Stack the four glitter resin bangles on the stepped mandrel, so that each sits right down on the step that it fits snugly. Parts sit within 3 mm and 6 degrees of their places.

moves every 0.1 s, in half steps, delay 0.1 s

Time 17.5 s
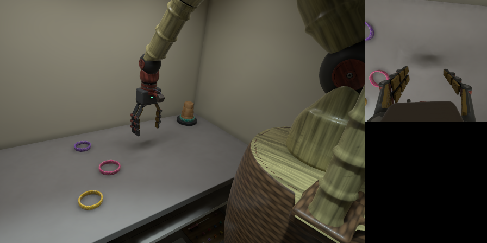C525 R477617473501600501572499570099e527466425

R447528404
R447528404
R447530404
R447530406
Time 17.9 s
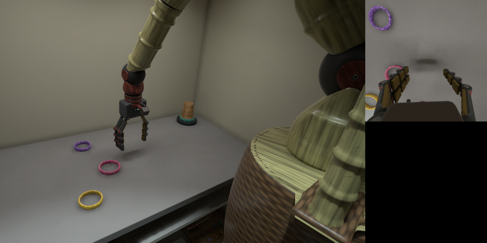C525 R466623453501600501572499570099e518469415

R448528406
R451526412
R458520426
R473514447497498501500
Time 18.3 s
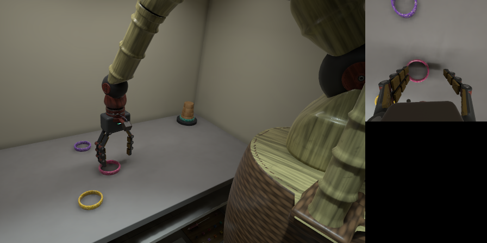C525 R455629434501600501571499570099e509473405

R487506470
R497500488
R500496496
hold
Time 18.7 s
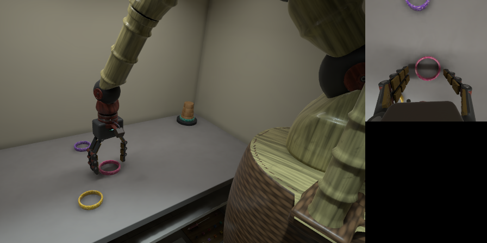C525 R452631429501600500571499570099e506475401

hold
hold
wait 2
R506496502
R507496505
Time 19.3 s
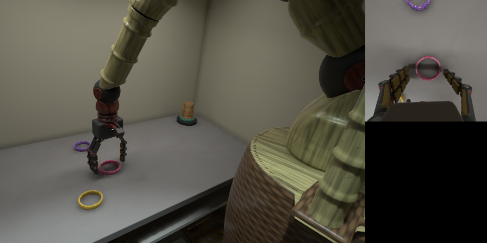C525 R451631428500600500571500571099e506475401

hold
hold
hold
R500500504
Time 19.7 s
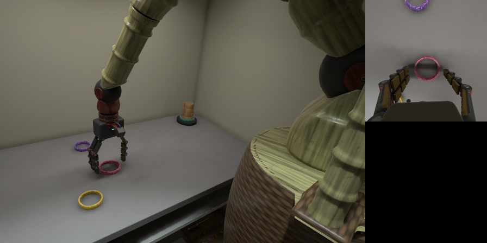C525 R452631429500600500571500570099e506475402

R501502509
R501508513
R502510512500500500473
R501512507
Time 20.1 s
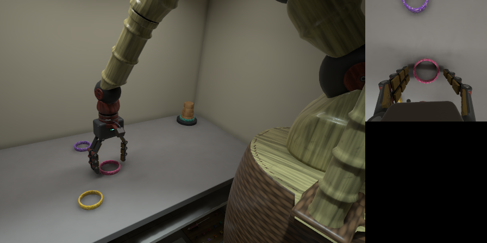C525 R452633431500600500571500571099e505477403

R501508503
hold
hold
hold
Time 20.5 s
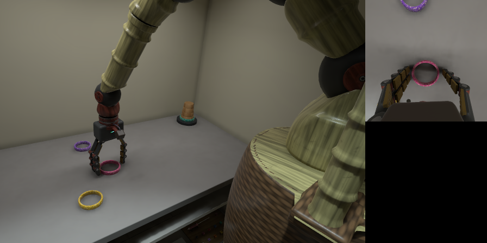C525 R451635432501600500571500571091e505479404

hold
hold
hold
R511492515500500500492
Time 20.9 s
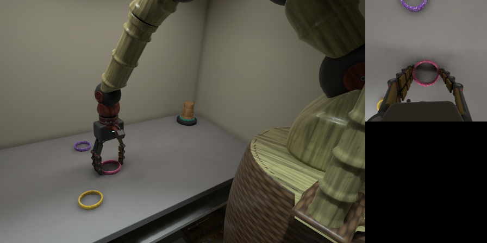C525 R451635432501600500571500571078e505479404

R521484533
R538472559
R550464578
R559460590
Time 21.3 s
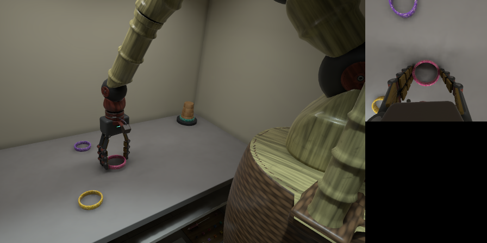C525 R456632440500600500571500571078e508477407

R562460594
R561460596
R559460597
R561462596
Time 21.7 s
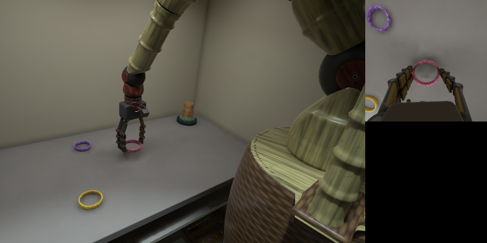C525 R468624459500600500571500571078e517472417

R563462596502502501500
R563462598
R563464598
R563466598
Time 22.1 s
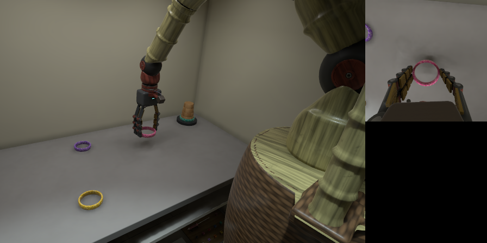C525 R480617479499600500571501570078e527469427

R563468598
R561468598
R563472596
R563470598
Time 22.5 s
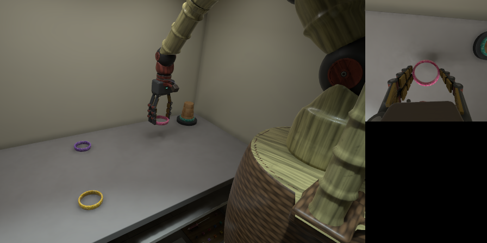C525 R492611499499600500571501570078e536469436

R563472598
R561474598
R561476596
R563478596
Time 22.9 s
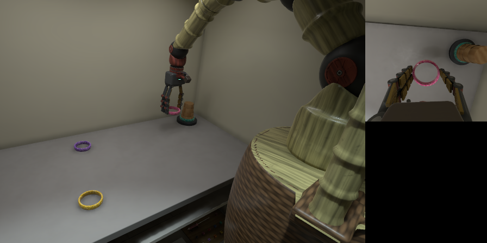C525 R505606520500600499571501570078e544472445

R563480598
R563484598
R560488595
R551492580
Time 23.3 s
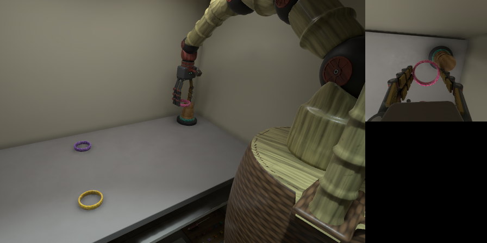C525 R517603541500600499572501570078e551481454

R539494562
R526496537
R516496520
R508496506
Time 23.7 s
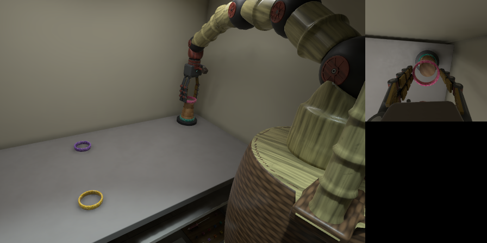C525 R525603553500600499572501570078e556492460

R504494502
hold
hold
hold
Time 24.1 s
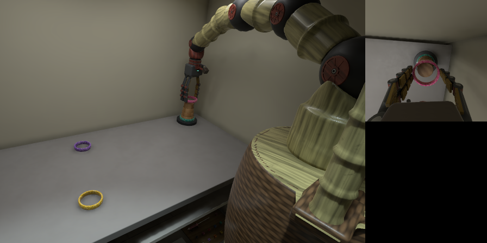C525 R525603554500600500572500570078e557493461

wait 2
R498498495
R498502495
R496512494
R498520495
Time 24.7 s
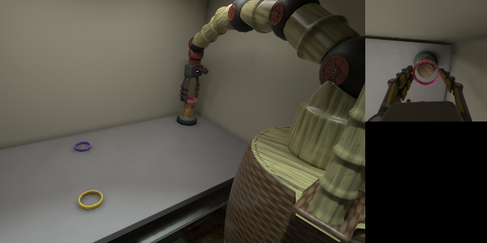C525 R525604554500600500572500570078e557494461

R499530493
R500536496
R501544494
R502546496
